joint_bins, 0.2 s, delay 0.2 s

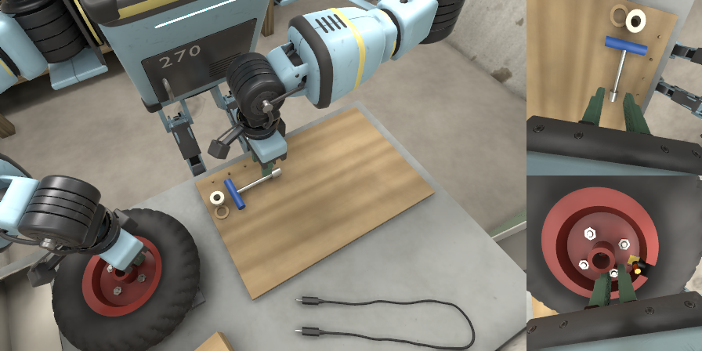R joints 124 64 -103 121 90 -83 117, 427 -301 77, 1 1 -100, -87 -49 -1, 12. L joints 122 13 -95 110 94 -85 6, 386 -7 101, 1 0 -100, -100 1 -1, 30. Torso joints 420. Base. Camera 675 -144 620, -44 21 -87, 48 87 -3

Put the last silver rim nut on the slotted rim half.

128 128 128 128 128 128 128 53 128 128 128 128 128 128 128 69 128 128 128 128
